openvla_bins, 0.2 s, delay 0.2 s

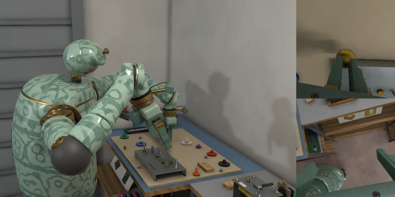R 35 118 1037, 38 85 35, 34 22 -91, 110. L 101 196 1667, 1 97 24, 17 23 -96, 13. Base. Camera 680, 0 -97 -24

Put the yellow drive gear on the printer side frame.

128 128 128 128 128 128 255 109 125 100 127 132 129 1 128 128 128
